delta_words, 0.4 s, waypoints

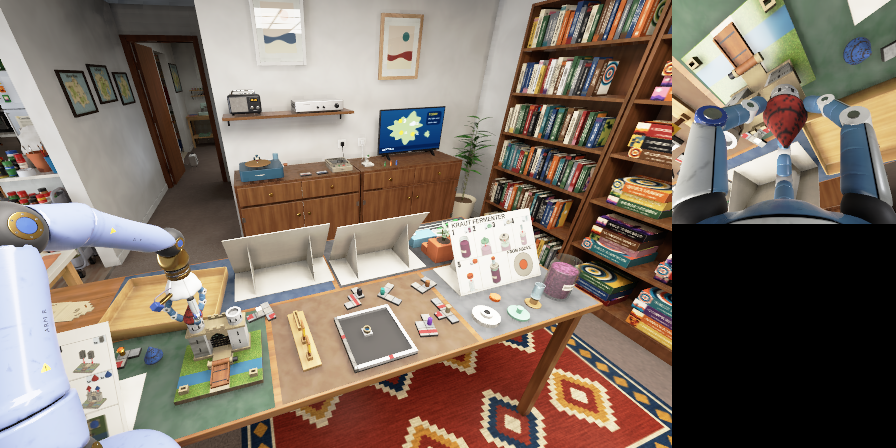R -435 619 605, 0 100 -1, -71 0 70, 47, tips 0 -30 146, 28 17 147, -27 16 146. Base. Camera 801, -1 47 88, 100 2 0

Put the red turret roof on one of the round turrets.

R down 8 tipaway 0 close 14t500509497i487493496m511495496 B500499500
